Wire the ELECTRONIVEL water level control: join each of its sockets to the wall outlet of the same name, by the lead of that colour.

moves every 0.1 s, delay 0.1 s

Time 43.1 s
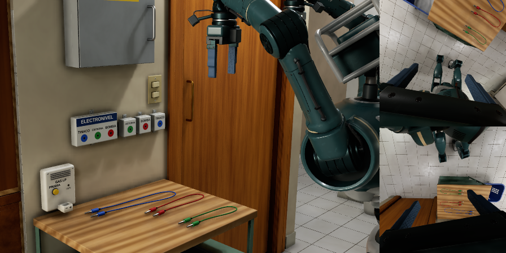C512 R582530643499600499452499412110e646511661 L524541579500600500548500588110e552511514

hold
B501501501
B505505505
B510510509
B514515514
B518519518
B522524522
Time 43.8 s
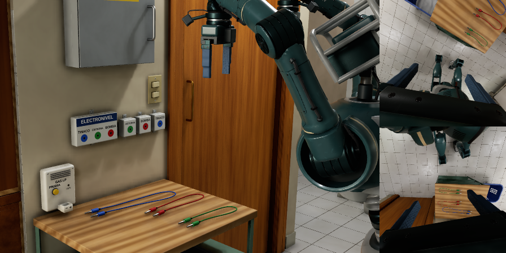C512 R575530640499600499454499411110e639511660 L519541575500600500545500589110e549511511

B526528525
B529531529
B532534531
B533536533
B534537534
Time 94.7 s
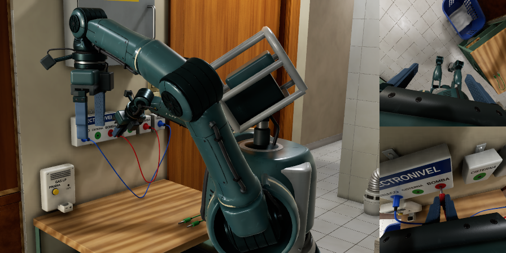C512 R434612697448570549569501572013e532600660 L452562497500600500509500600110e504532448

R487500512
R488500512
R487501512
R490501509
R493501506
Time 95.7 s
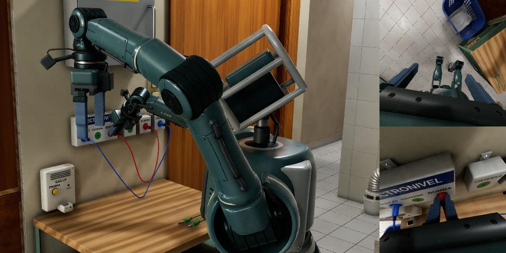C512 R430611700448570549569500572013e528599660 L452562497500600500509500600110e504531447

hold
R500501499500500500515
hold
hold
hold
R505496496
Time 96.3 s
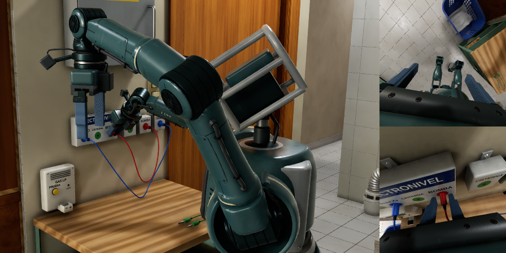C512 R430612700448570549569500573028e528599660 L452562497500600500509500600110e504531447

R514489488
R522491481500496500500
R527504477500489500500
R528516476500484500500
R527521477500482500500e550497499
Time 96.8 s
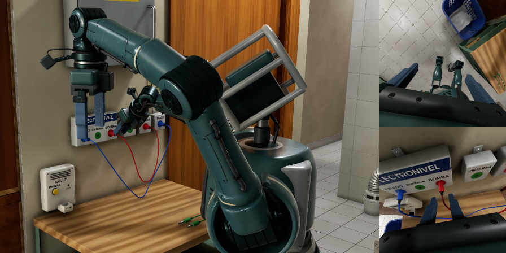C512 R439610693444570545563500577028e539598661 L452562497500600500509500600110e504531447

R526521478500481500500e546497497
R526521478500480500500e543497494
R526521478499480500500e540494491
R526521478499480499500
R526521478500480499500
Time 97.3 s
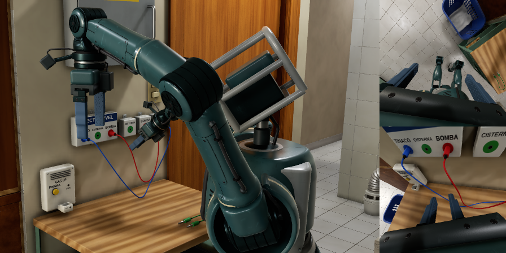C512 R454621681432570524533500594028e564596659 L452562497500600500509500600110e504532448

R526521478500481500500
R526521478500481500500
R526520478500480500500
R527521478500480500500e521509489
R528521478500480499500
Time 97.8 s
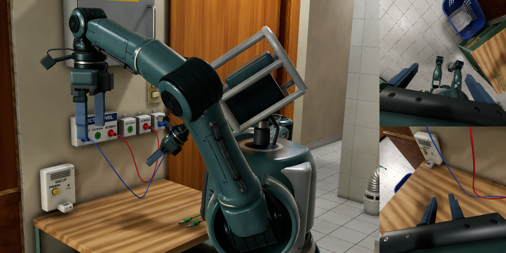C512 R468632670428570499498500600028e580595653 L452562497500600500509500600110e504532448

R528521478500480499500
R528520478500480500500
R527521479500481500500
R527522480500481500500
R527523481500480500500e510512492
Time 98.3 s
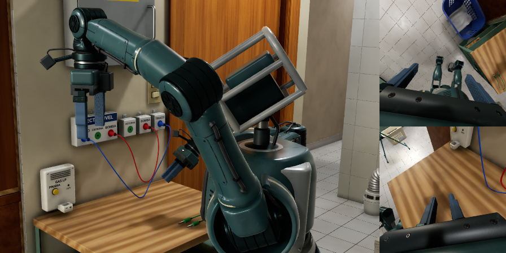C512 R484644658434570474463500593028e590600648 L452562497500600500509500600110e504532448

R527525482500480500500
R526528483501481499500
R525531484501481499500
R521532489500485500500
R514532495500491500500e498508501
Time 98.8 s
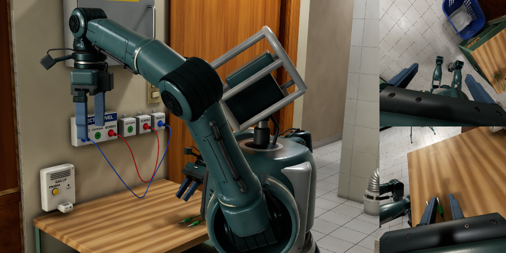C512 R498658649448571453433500574028e594604645 L452562497500600500509500600110e504532448

R507525499
R503512500
hold
hold
hold
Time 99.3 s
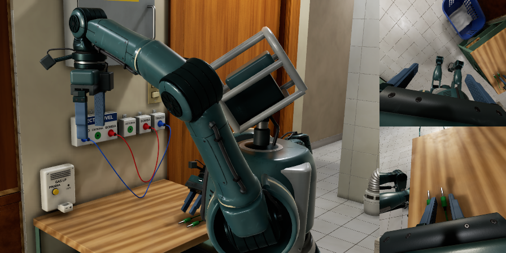C512 R503668648452571449427500569028e593607645 L452562497500600500509500600110e504532448

R499506500
R499513499
R499516499
R500515499
R500509499500501500500
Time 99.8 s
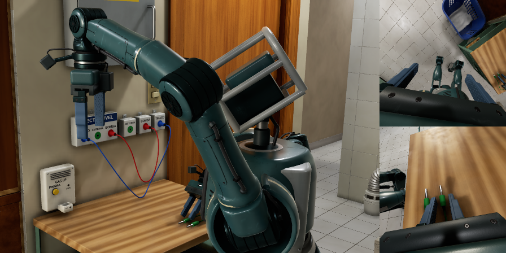C512 R502673647452571449427500569028e592607646 L452562497500600500509500600110e504532448

hold
hold
R500500500500500500472
hold
hold
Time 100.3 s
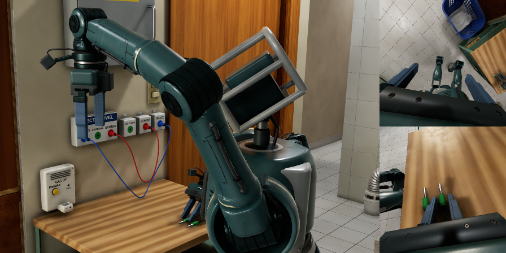C512 R502675647451571449428500569021e592608646 L452562497500600500509500600110e504532448

hold
hold
hold
R500498500
R499486502
R497472504500502500500e504496497
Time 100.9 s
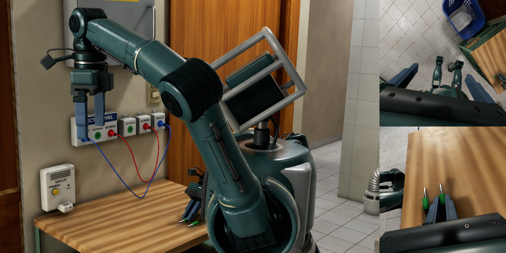C512 R502674647451571449428500569013e592608646 L452562497500600500509500600110e504532448

R492466511500508500500e505496496
R487467518500514500500e504495497
R484469522499517500500
R484472523500519500500
R484473522500519500500
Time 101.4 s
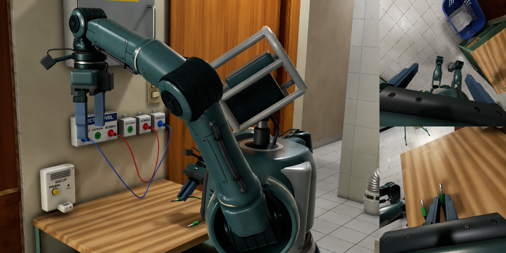C512 R496657655442571460444500583013e594604645 L452562497500600500509500600110e504532448

R484473522500519500500
R484473522500519500500
R485473523500519500500
R486473523500519500500e496490503
R486473523500519500500
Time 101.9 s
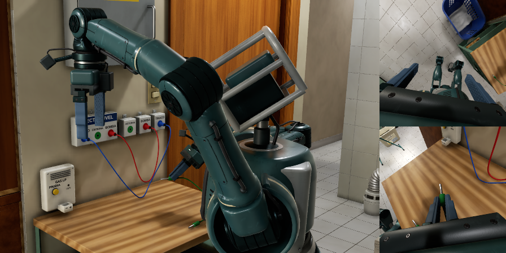C512 R487642667432571483476500597013e593598646 L452562497500600500509500600110e504532448

R485473523500520501500
R485473523500520500500
R485474523500519500500
R485475524500519500500
R485476525500520500500
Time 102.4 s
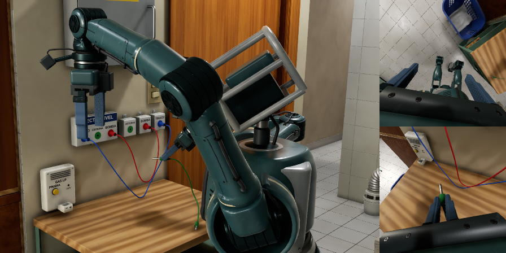C512 R479627680430571508512500599013e588591649 L452562497500600500509500600110e504532448

R484477526500520500500e480494511
R483479526500519501500
R482481527500519501500
R482483528500520500500
R480486528500520500500
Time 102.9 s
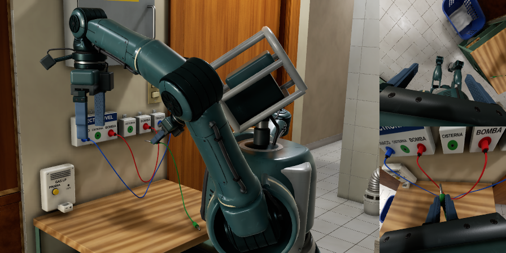C512 R469616694437571532546500589013e577587654 L452562497500600500509500600110e504532448

R478489529500518500500
R476492530500516500500
R476496527500511500500
R479500522
R487500513
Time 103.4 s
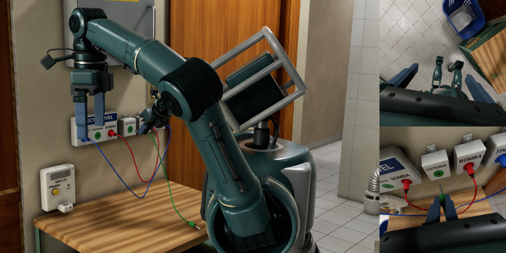C512 R457611708448571548568501573013e555595661 L452562497500600500509500600110e504532448

hold
hold
hold
hold
R500500501
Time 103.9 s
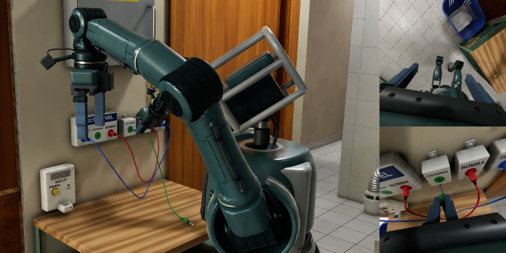C512 R454611711448571548568500573013e550597662 L452562497500600500509500600110e504532448

R497500503
R495499505
R493499506
R493499506500501500500
R491500508
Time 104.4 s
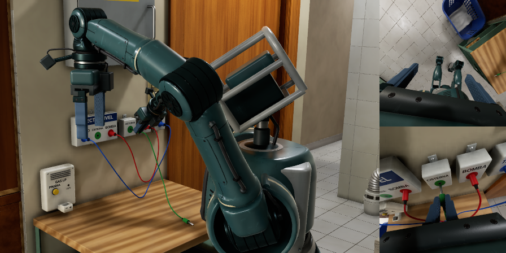C512 R452611713448571548568500573013e547599662 L452562497500600500509500600110e504532448

R490500510
R489500510
R488500511
R489500511
R489500510
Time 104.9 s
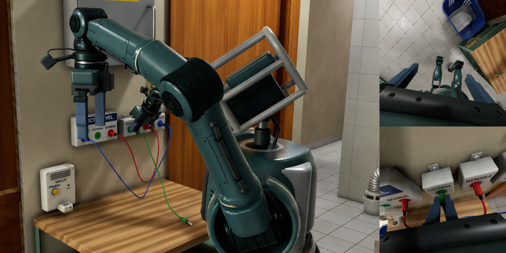C512 R448611717450572548569500573013e537602661 L453562496500600500509500600110e504532448

R492500508
R494500506
R497500503
R500500499
R501500499
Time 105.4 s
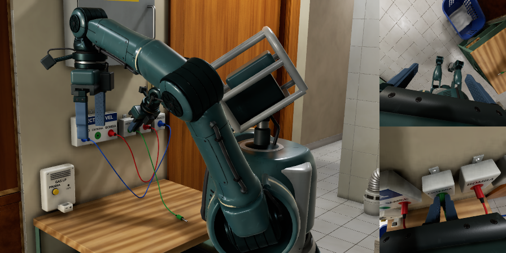C512 R447611718450572548569500573013e535602661 L452562497500600500509500600110e504532448

hold
hold
R500499499500499500516
hold
hold
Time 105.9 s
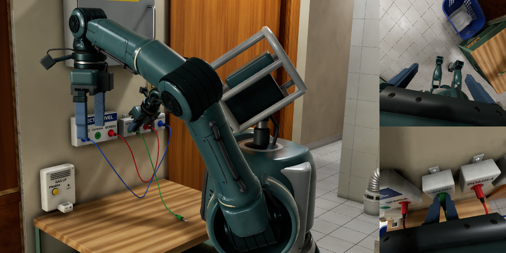C512 R447611718448571548568500573019e537602661 L452562497500600500509500600110e504532448

hold
hold
R506495493
R515489484500499500500
R518492479500493500500
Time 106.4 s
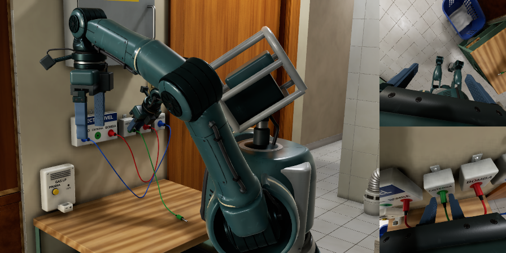C512 R449610716448571548568500573029e538602661 L452562497500600500509500600110e504532448

R515503479500486500500
R510511481500481500500
R508512483499480500500
R507511484499480500500
R507511485500480501500
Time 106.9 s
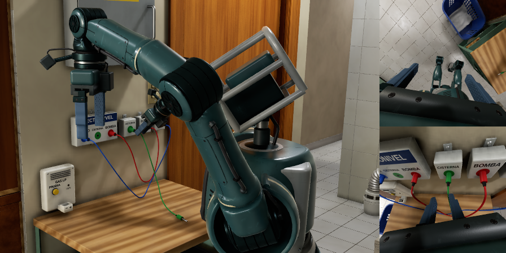C512 R456612705437571531545500590029e556594661 L452562497500600500509500600110e504532448

R507511485500480501500e515498497
R507511484500480500500e512501497
R507511484500480500500
R508512484500480500500
R508511484500480500500
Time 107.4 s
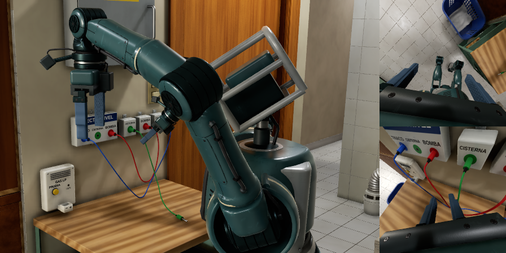C512 R460618697430571507509500600029e564592659 L452562497500600500509500600110e504532448

R509511484500480500500
R509511485500481500500
R509511484500481500500
R509511484500480500500
R510511484500480500500
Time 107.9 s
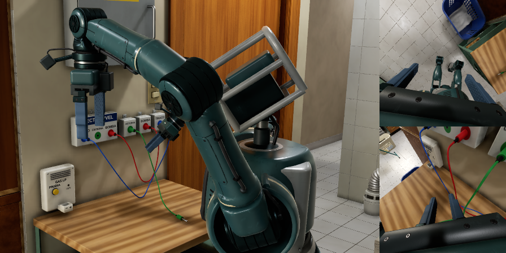C512 R465625689432571481474500596029e565593659 L452562497500600500509500600110e504532448

R510512485500480500500
R510512485500480500500
R510512485500480500500
R511511485500481500500
R511511485500481500500
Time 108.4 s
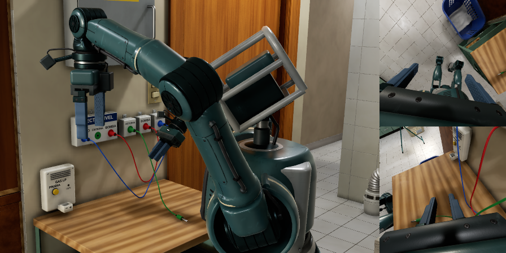C512 R471631681443571458440500580029e562594660 L452562497500600500509500600110e504532448

R511511485500481500500
R511512486500480500500
R511512486500480500500
R511512486500481500500
R512512486500481500500
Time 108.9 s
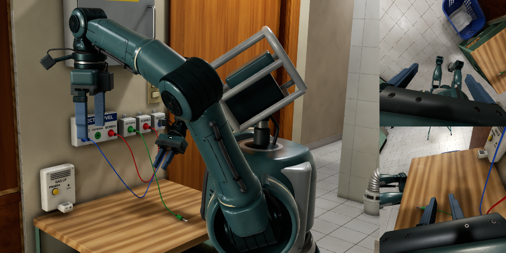C512 R477637673462571440415500553029e558596661 L452562497500600500509500600110e504532448

R512512486500481500500
R512512487500481500500
R512512487500480500500
R512512488501480500500
R511512488501481500500
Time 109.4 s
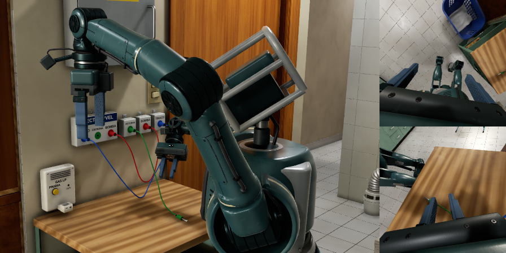C512 R484644666486571431402500520029e553598661 L452562497500600500509500600110e504532448

R511512488500481500500
R511513489500481500500
R511514489500481500500
R511514490500481500500
R510514491500480500500
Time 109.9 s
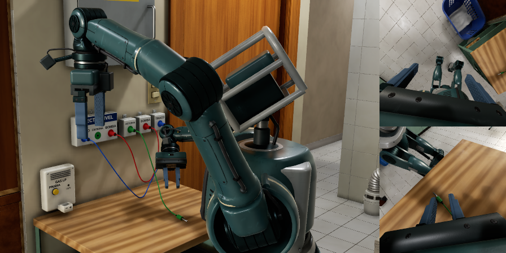C512 R490651660511571430401500484029e549600662 L452562497500600500509500600110e504532448

R510514491500480500500
R509515491500481500500
R509516492500481500500
R508518493500481500500
R505523494500485500500
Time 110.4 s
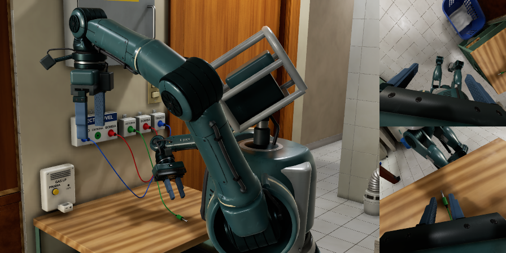C512 R495659655536571439414499449029e544603662 L452562497500600500509500600110e504532448

R503527494501491500500
R501521496501495500500
hold
R500501500500500500500
R500500500
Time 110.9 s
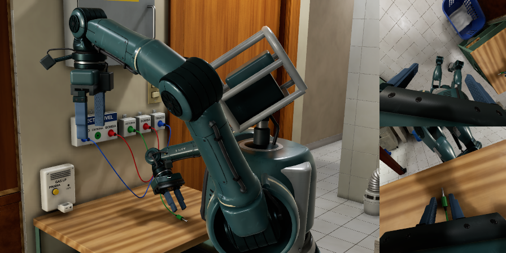C512 R497668653544571444421500438029e540606661 L452562497500600500509500600110e504532448

hold
R500505500
R500511499500501500500
R500514499
R500514499500501500500
R500510500500501500500
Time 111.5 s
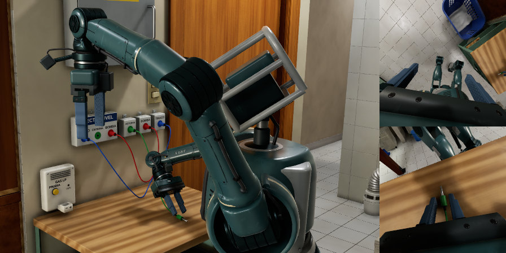C512 R497672653543571444421500439029e539607661 L452562497500600500509500600110e504532448

hold
R500501500
hold
R500500500500500500471
hold
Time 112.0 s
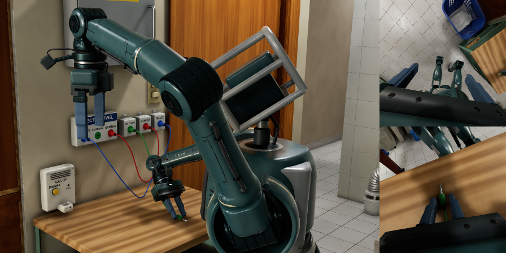C512 R497675653543571444420500440029e539608661 L452562497500600500509500600110e504532448

hold
hold
hold
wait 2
R499489500500501500500
R497475500500502500500
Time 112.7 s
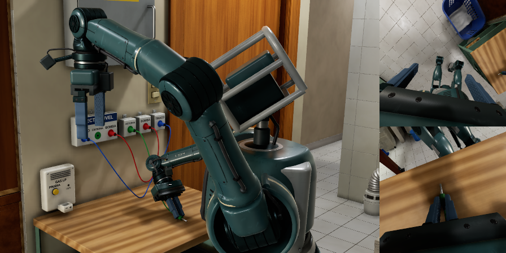C512 R497675653543571444420500440012e539608661 L452562497500600500509500600110e504532448

R492470500500507500500
R487474500500514500500
R485480501499518499500
R485483501499519500500
R486485500500520500500
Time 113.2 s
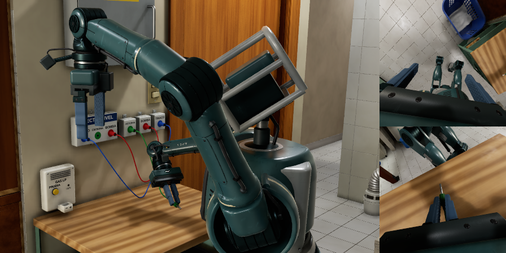C512 R492662653532571437411500455012e542605661 L452562497500600500509500600110e504532448

R486485500500520500500
R485485501500519500500
R485486501500519500500
R486486501500520500500
R486485502500520500500
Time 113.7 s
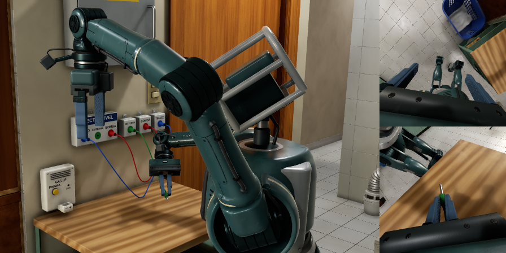C512 R483654653507571430400500491012e547601662 L452562497500600500509500600110e504532448

R485485502500519500500
R485485502500519500500
R485486502500519500500
R486486503500519500500e514497499
R485485503499520500500
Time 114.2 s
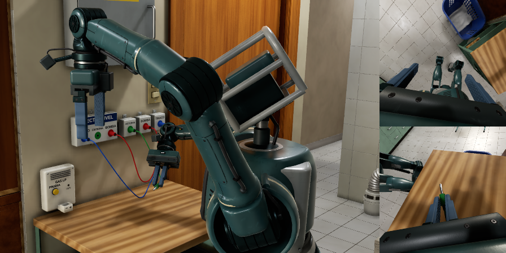C512 R476646654481571432404500527012e554597661 L452562497500600500509500600110e504532448

R486485503500520500500
R486485504500519500500
R486486504500519500500
R486486504500520500500
R487486504500519500500
